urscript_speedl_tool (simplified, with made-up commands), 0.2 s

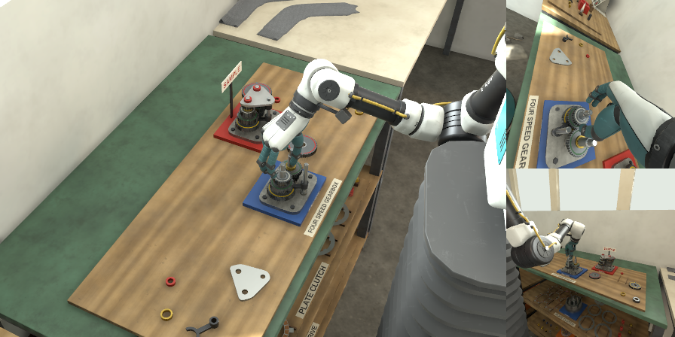R 72 947 965, 0 100 0, -83 0 -56, 46, tips 15 16 124, 24 77 125, 6 77 125, -10 39 63, -21 39 57. Camera 1074, 0 70 71, 100 -1 0

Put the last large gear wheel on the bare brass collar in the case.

speedl(in_tool([-0.070, -0.094, -0.123, -0.01, -0.01, 0.35]), a=5)
rq_move(132)
set_thumb([0.000, 0.000, 0.000])
set_index([0.000, 0.000, 0.000])
set_middle([0.000, 0.000, 0.000])
set_ring([0.000, 0.001, 0.005])
set_little([0.000, 0.000, 0.000])
